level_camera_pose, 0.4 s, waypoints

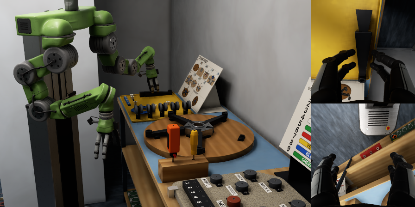R -215 723 1537, 0 100 0, 32 0 95, 126, tips 18 -74 147, 18 74 147, -18 74 147, -18 -74 147. L -18 736 2494, 15 99 3, -23 0 97, 37, tips 19 27 146, 18 -27 147, -18 -27 147, -18 26 146. Base. Camera 782, 0 32 95, 100 1 0
R446681634500600500532500595126t500500500i500500500m500500500r500500500 L496684873515599503477500597037t500500500i500500500m500500500r500500500 B500500500

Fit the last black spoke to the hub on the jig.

L495689873515599504477500597037
